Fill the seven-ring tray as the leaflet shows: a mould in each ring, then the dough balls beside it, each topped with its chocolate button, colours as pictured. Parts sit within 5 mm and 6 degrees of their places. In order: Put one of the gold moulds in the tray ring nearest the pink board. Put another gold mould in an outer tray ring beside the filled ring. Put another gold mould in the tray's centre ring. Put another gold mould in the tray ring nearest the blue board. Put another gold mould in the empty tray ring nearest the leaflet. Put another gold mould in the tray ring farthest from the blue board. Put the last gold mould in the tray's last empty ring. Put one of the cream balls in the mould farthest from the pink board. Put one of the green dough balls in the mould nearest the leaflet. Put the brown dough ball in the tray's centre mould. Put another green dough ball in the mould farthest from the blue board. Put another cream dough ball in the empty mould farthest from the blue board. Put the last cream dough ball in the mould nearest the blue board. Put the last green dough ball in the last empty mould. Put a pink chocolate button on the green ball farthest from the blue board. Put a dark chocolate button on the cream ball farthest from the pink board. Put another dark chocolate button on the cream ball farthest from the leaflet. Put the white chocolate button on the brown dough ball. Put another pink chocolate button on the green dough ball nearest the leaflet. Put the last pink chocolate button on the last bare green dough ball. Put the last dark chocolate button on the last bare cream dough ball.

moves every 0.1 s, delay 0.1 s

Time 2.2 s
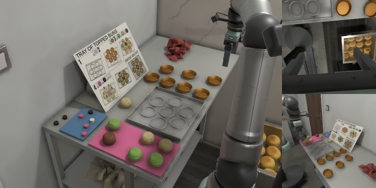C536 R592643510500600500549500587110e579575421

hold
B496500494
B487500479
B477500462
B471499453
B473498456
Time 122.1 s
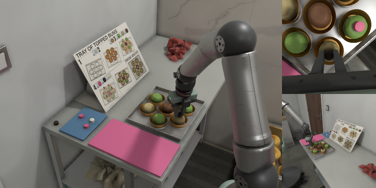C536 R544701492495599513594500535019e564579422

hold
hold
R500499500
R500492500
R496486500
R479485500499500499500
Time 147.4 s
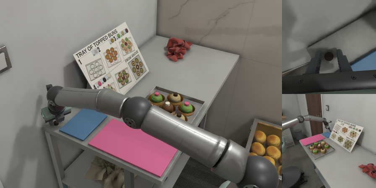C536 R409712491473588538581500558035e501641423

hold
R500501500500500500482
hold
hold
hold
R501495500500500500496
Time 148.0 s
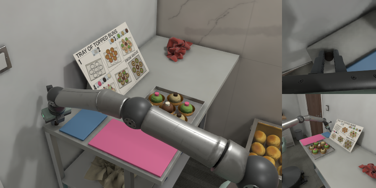C536 R409712491473588538581500558020e501641423

R501487500
R508476501
R521467504500501500500
R535467507
R546478509500501500500
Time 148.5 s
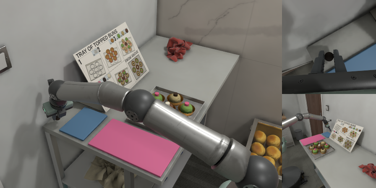C536 R415700492472588539582500558020e506624422

R552489510
R554495510500502499500
R555499510
R555501510
R555500510499501500500
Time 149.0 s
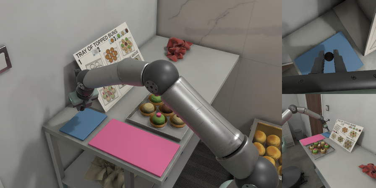C536 R444696498473588539583500556020e522602422

R554500510499502500500
R554500510
R554500510500502500500
R554500510
R554500510500501499500
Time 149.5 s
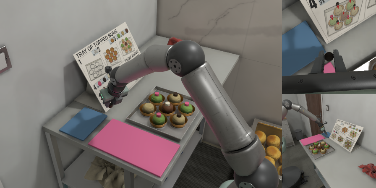C536 R474696504474588540584500554020e539591424

R554500511500502499500
R554500511
R550501509499501500500
R544500508499501500500
R532501506
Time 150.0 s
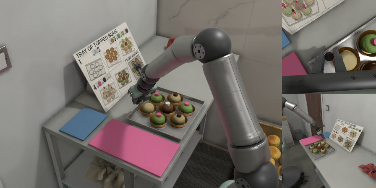C536 R503696510476588540586500552020e555585428

R519503504
R509503502
hold
R501500500
R500500500
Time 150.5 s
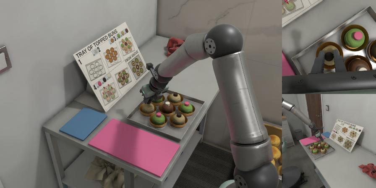C536 R510697511476588540586500551020e559585429

hold
R500502500
R500506500
R500508500
R500507500
R500505500
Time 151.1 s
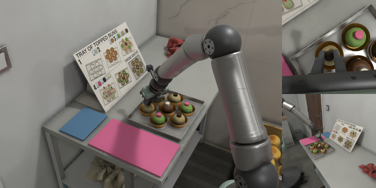C536 R510700511476588540586500551020e558586431

R500503500
R500501500500500500510
hold
hold
hold
R500495500
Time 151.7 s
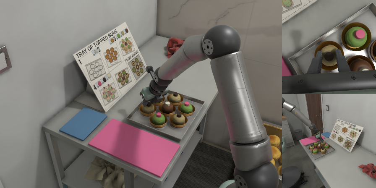C536 R510701511476588540586500551030e558586431

R500487500
R500473500
R500459500
R502450496500500500510
R505448490
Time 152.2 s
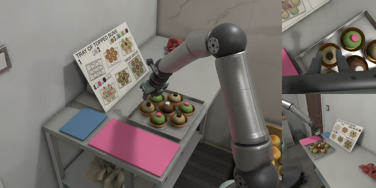C536 R511686511476588540586500551030e562580422

R508455485500500500530
R512466479
R511478480
R508488485
R504495492
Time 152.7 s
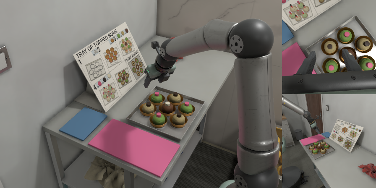C536 R516667501476588540586500551060e570573408

R502498497
hold
hold
hold
hold
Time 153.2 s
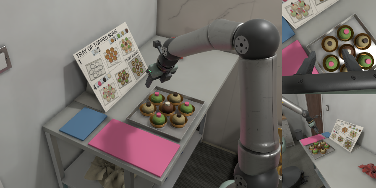C536 R517666500476588540586500551060e570572407

hold
hold
hold
hold
hold
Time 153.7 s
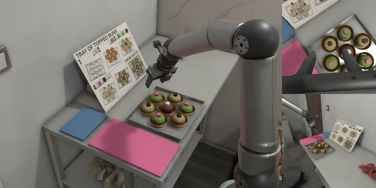C536 R517666500476588540586500551060e570572407

done
